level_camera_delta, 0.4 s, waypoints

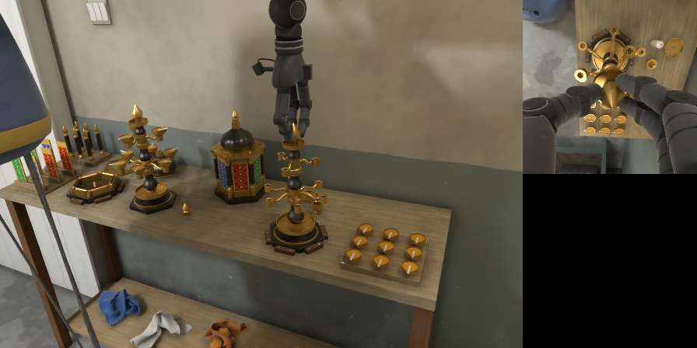R 50 348 934, 1 100 0, 43 0 90, 16, tips 0 -20 176, 15 15 177, -15 22 178. Camera 643, -3 44 90, 100 6 0

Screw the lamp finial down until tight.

R502500499500501500508t500495500i500505500m500504500
